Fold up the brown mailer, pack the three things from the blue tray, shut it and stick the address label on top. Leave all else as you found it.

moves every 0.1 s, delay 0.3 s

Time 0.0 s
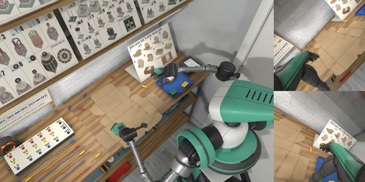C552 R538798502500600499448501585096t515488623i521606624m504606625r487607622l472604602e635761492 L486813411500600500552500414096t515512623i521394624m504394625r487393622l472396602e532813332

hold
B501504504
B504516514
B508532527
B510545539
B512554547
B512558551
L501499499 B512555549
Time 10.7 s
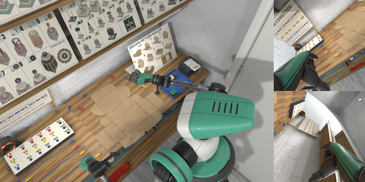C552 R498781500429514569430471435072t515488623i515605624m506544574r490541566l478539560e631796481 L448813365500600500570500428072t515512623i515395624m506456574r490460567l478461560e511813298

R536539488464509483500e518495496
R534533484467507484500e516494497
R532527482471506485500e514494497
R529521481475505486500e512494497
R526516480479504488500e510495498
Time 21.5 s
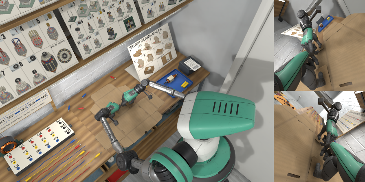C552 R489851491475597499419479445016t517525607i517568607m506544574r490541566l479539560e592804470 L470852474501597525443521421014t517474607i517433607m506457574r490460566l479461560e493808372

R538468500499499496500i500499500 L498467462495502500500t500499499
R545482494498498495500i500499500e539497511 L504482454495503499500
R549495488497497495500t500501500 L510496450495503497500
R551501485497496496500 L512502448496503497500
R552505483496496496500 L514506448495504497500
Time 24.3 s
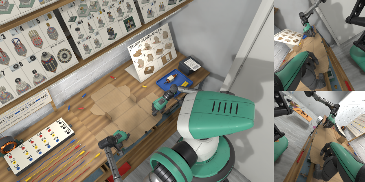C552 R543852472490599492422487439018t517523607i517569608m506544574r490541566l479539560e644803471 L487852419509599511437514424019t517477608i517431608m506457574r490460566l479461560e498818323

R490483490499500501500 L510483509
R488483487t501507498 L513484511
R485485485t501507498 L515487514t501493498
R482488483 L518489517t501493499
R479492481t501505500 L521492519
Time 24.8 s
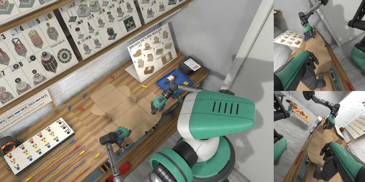C552 R540843470489599492422486439017t516523606i517569608m506544574r490541566l479539560e643802473 L489844422508599511437514424018t517476606i517431608m506457574r490460566l479461560e496817324

R477497478 L523498522
R475502476499500501500t501500501 L525504524501500499500t500500502
R476511477498500502500t501498502 L524512522502500498500t500503503
R479521480498500502500t501496502 L521522519502500498500t500505504
R486527486498500503500t500496503 L514528513502500498500t500506504
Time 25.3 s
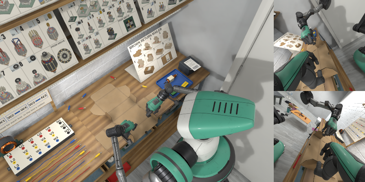C552 R531839461489599492422486439010t517531604i517569608m506544574r490541566l479539560e636804474 L499839431509599511437514424009t518468603i517431608m506457574r490460566l479461560e496818331

R494527494498500504500t500495502 L507527507504500497500t500505503
R499521498498500504500t499496502 L503521502t500505502
R500514498 L501514500502500499500t500504501i500496500
R501496500i499504501 L499495498t500503500
R504473503 L497473496
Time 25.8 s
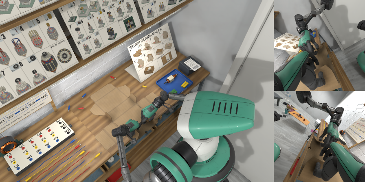C552 R524850454484598487423480439013t518526607i517566607m506544574r490541566l479539560e630811469 L506851438513598515437520425014t518474608i517434608m506457574r490460566l479461560e501822335

R507455511501500499500t500499500 L490455494499500501500i499496500
R510450519502500498500 L481450491498500502500i500499500
R514460528502500497500t500501499i500499500 L471461488498500502500t500498499i500501500
R516475538501501497500 L461475486498499501500e484488500
R518490546501502498500 L454489485498498501500e487490497
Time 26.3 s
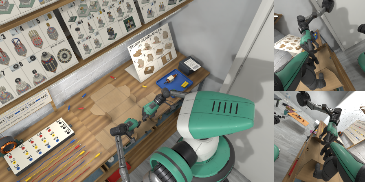C552 R526840457484598488423480439018t517524607i517570608m506544574r490541566l479539560e632809471 L503840436512598515437520425019t517477608i517430607m506457574r490460566l479461560e499821334

R518499549501503498500 L451498485498498501500e489490496
R519504550501503498500 L450503485498498501500
R519505549501502498500 L450504484499498501500
R519507549501502499500 L450506484499497501500
R517510548501502499500 L451509485499497501500
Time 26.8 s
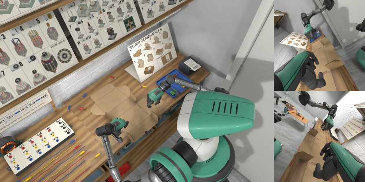C552 R534831477487599490421484441016t517525607i517569608m506544574r490541566l479539560e635801476 L482832428510599513439516423017t517475607i517431607m506457574r490460566l479461560e491815334

R516518545501502499500 L454517486
R514528539 L460527488
R511538531500501499500 L468537491
R507545522 L478544496
R502539511501500499500 L489539500
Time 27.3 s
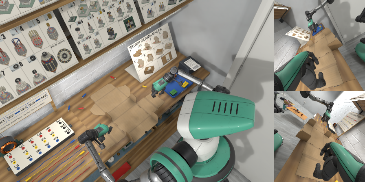C552 R542837501488599492418485444016t517525607i517569608m506544574r490541566l479539560e636799478 L458838420509599512442515420017t517475607i517431607m506457574r490460566l479461560e486810333

R497524501 L499524503
R494509495 L505508506500499501500
R493502492 L508502506
R494502493 L507501505
R496502496
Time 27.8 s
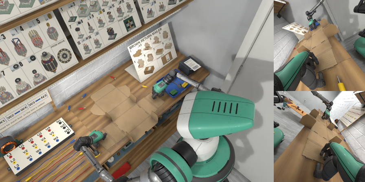C552 R544854509489599492418486444016t517525606i517569608m506544574r490541566l479539560e630803476 L450854419509599511441514420017t517475607i517431607m506457574r490460566l479461560e486811337

L502501502
Rt501502500
Rt501503500 Lt500497499
R498501497 L502500502t500496499
R499498498 L501498502
R499494498t501504499e503496502 L501494502
R498490498 L502490502t501495499
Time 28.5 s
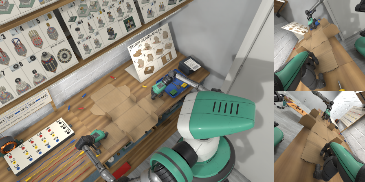C552 R542853507489599493418487444018t517523607i517569608m506544574r490541566l479539560e629803476 L452854421508599511442513420018t517477607i517431607m506457574r490460566l479461560e487811337

R497486497t501505498 L504486502
R495483495 L506484504t501494498
R493480493t501506498 L507481506
R490478489 L510480509
R487478487t501507498 L513479512t502493497
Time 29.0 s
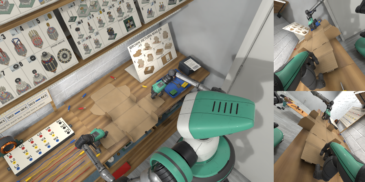C552 R542850507489599493418487444018t517523607i517569608m506544574r490541566l479539560e630802477 L452851421508599511442513420019t516477607i517431607m506457574r490460566l479461560e486811337

R483481483 L517481516
R481484481t502508498 L520485518t502493498
R479489480 L521490519t502493499
R480493481 L520494519
R486497487t502503501 L514498513t502497501
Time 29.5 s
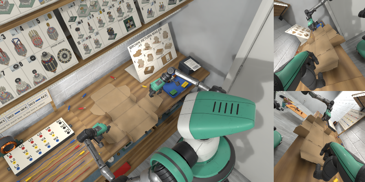C552 R537839502489599493418487444017t516524605i517569608m506544574r490541566l479539560e630800478 L457840426507599511442514420016t517475604i517431607m506457574r490460566l479461560e485810338

Rt501500502 Lt502500502
R499501498t501498502 Lt501503503
Rt500497503 Lt501505504
Rt500496503 Lt501506505
R502500501499500500500t500495503 L501497500t500510506i499497500
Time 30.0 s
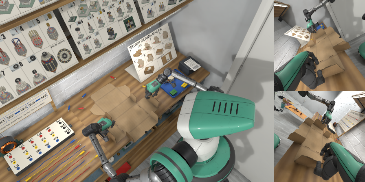C552 R531836497489599493418487444010t518531604i517569608m506544574r490541566l479539560e627801478 L463837432508599511442514420010t518469603i517431607m506457574r490460566l479461560e486811341

R506496505499500501500t500495503 L501484500t500516505i499491500
R511493510t501495503 L506474503499501501500t499522509i498486508
R514493512499500501500 L516474511498501504500t498519512i498483516
R515496513499500502500t500500499 L527482518497501506500t498514514i499485516
R515502513499500502500 L533489521497501506500t500506509
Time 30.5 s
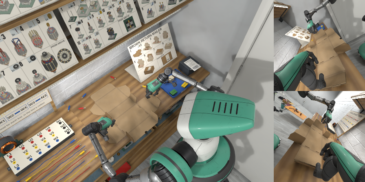C552 R532835498488599492418486444016t517525607i517569608m506544574r490541566l479539560e627800478 L464833432508599511442514420026t517482609i516425608m506457574r490460566l479461560e486810341

R514507513498499502500 L533493523497501506500i501496503
R513511512 L532498523497501505500t500500501
R512513511498499502500 L531503524498501504500t501501500
R511515509499499502500 L529512522499501503500t499501500
R510517507499499502500 L526519521
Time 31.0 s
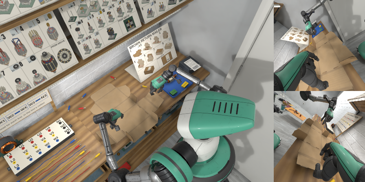C552 R539835504485598490419482444017t518525607i517569608m506544574r490541566l479539560e631799478 L477826441498600506440504420052t516499624i515407625m506457574r490460566l479461560e485809347

R507519503499499501500 L523524520500500501500
R505520501499499501500 L521526520
R503521499499499502500e500504498 L520527520
R501519497 L520527520
R495515493 L521527520
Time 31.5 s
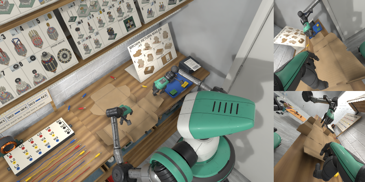C552 R544844508482598487421478443016t518525607i517569608m506544574r490541566l479539560e632801477 L490834453494600504439500421053t515500624i515406626m506457574r490460566l479461560e489811356

R488509488 L518525516
R484502485i500500499 L510519509
R482496483 L503513502
R482491482502500497500 L500511500
R483485484503500495500 L500511499
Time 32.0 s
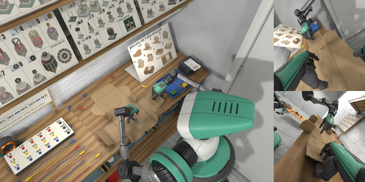C552 R541851504481597486422476443016t518525607i517569608m506544574r490541566l479539560e631803475 L500847462495600504439500421053t515500624i515406626m506457574r490460566l479461560e495815362

R485476486504500494500 L500510499
R485469488503500495500t499501500 L499512499
R483466486502500497500 L499514499
R480466484 L499515499
R477469480 Li499499499
